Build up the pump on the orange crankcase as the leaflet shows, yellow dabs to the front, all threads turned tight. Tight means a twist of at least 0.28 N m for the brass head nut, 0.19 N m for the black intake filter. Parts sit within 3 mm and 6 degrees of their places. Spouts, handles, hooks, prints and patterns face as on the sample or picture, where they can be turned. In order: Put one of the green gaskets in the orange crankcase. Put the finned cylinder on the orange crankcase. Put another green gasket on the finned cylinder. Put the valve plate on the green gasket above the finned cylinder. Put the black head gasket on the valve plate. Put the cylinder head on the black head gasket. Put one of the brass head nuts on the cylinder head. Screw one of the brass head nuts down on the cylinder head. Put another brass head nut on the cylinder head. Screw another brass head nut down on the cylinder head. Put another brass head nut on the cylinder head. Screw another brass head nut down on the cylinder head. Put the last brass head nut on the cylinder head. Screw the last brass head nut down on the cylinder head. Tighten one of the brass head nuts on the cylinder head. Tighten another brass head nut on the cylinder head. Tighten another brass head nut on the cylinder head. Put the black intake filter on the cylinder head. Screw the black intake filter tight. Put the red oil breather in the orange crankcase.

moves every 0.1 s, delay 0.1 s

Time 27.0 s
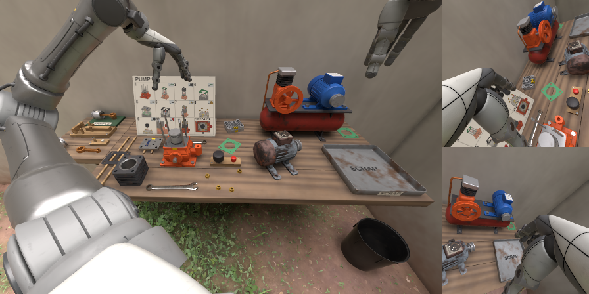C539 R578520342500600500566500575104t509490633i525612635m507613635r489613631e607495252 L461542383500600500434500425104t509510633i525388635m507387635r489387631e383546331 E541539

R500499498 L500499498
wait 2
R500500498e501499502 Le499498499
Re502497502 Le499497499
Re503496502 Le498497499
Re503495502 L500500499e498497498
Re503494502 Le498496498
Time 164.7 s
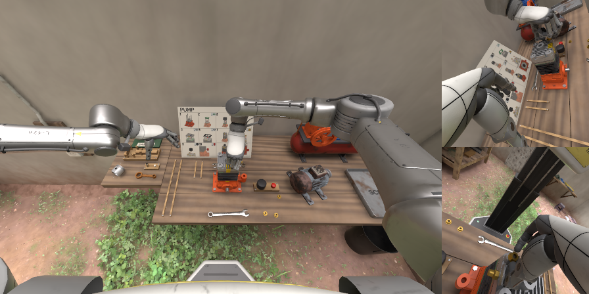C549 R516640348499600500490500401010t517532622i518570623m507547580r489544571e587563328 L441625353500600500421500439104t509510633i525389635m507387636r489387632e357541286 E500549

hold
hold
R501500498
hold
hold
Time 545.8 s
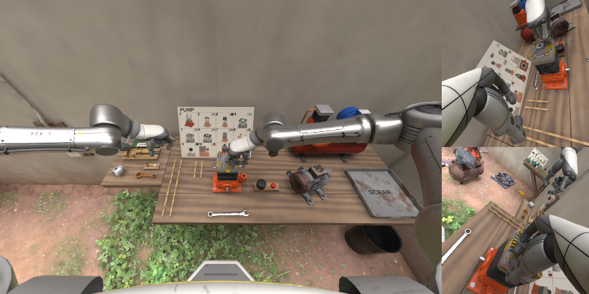C549 R516640348500600500400500503002t518538623i519564624m507548568r489547560e616560314 L441625354500600500421500439013t516470622i518428623m507453580r489457571e356544286 E500549

hold
R501500500500498500500t500499500i500502500
R501498500500495500500t500499500i500502500
R500497500500485500500t499495500i500505500m500500501
R500497500500471499500t499495500i499506500m500499506r500498505
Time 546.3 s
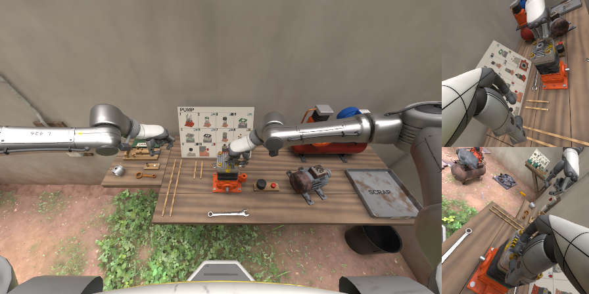C549 R517640348500600500400500500005t517536623i519567624m507548568r489547560e615559314 L441625354500600500421500439013t516470622i518428623m507453580r489457571e356544286 E500549

R499498499500460499500i499504500r500497507
R498497498499455500500t500499500i499500500m500500507r500497507
R499498498499454500500m500500506r500499506
R500499498499454500500m500500505
R500500498499454499500e457506519
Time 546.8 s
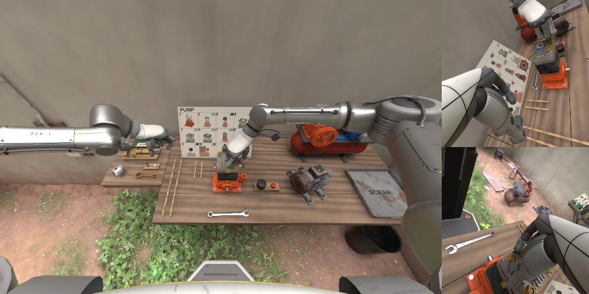C549 R516640348500600501421501439011t517532622i518571624m507547577r489543569e604561322 L441625353500600500421500439013t516470622i518428623m507453580r489457571e357544286 E500549

R499500498499454499500m500500502r500500501
R499500499500464499500
R500500498500481499500
R502499498500494499500
hold
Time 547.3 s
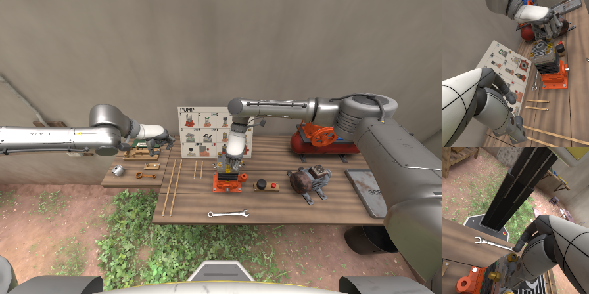C549 R516640348500600500473500404011t517532622i518570624m507547580r489543571e588563328 L441625353500600500421500439013t516470622i518428623m507453580r489457571e357544286 E500549

hold
hold
R500489499t500499500i500501500
R500479499t499497500i499502500e500486502
R501474499
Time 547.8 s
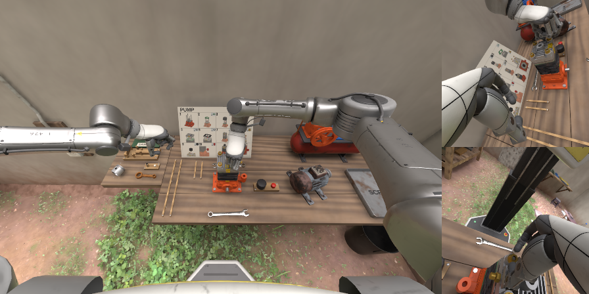C549 R516639348501600500474500404011t517532622i518571624m507547580r489543571e588562328 L441625353500600500421500439013t516470622i518428623m507453580r489457571e357544286 E500549

R502478499
R502487499
R501495499
hold
hold
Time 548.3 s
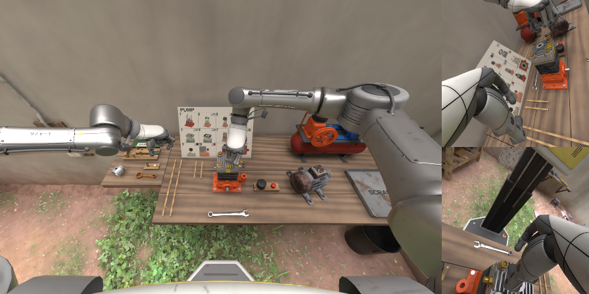C549 R516630348500600500474501404015t516529623i517572624m507547580r489543571e589557329 L441625353500600500421500439013t516470622i518428623m507453580r489457571e357545286 E500549

hold
Rt499497503i500505504m500500504
Rt497487510i499518511m499503522
Rt494473512i504530511m498526545
Rt494468507i508530505m499551548
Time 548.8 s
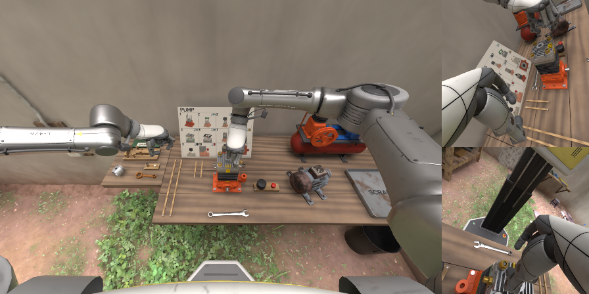C549 R516631348501600500474500404030t514521630i517586633m506547595r489543571e589557329 L441625353500600500421500439013t516470622i518428623m507453580r489457571e357544286 E500549

Rt496475500i508520500m501559530
Ri505510499m502538509
Rt499494498m502519500
hold
Rt500499500m500504500
